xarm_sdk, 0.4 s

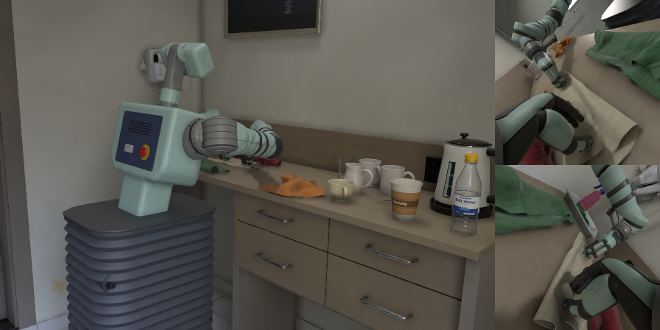R 613 175 855, 22 11 -97, 10 99 13, 18, tips 12 24 104, 17 54 105, 4 55 105. L 625 351 854, 0 0 -100, 3 100 0, 23, tips 12 -23 104, 17 -58 105, 3 -58 105. Base. Camera -782 -1291 1259, 68 71 -20, 73 -69 2
right.set_servo_cartesian([612.8, 174.9, 854.9, 172.3, 11.9, 172.9])
right.set_gripper_position(189)
right.move_thumb(12.4, 24.0, 104.0)
right.move_index(17.3, 54.2, 105.3)
right.move_middle(3.8, 54.7, 105.0)
left.set_servo_cartesian([625.3, 351.1, 853.9, -179.8, 0.0, 178.2])
left.set_gripper_position(240)
left.move_thumb(12.5, -22.7, 104.3)
left.move_index(17.4, -57.8, 105.2)
left.move_middle(3.0, -58.3, 105.0)
base.move(0.0, 0.0, 0.0)

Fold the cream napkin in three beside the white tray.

right.set_servo_cartesian([612.7, 174.8, 855.6, 172.2, 11.9, 172.9])
right.set_gripper_position(198)
right.move_thumb(12.6, 21.4, 103.9)
right.move_index(17.3, 53.7, 105.3)
right.move_middle(3.8, 53.4, 105.0)
left.set_servo_cartesian([625.7, 350.0, 855.4, -179.8, 0.0, 178.2])
left.set_gripper_position(242)
left.move_thumb(12.5, -23.2, 104.2)
left.move_index(17.5, -58.0, 104.8)
left.move_middle(3.5, -58.8, 105.0)
base.move(0.0, -0.1, 0.0)
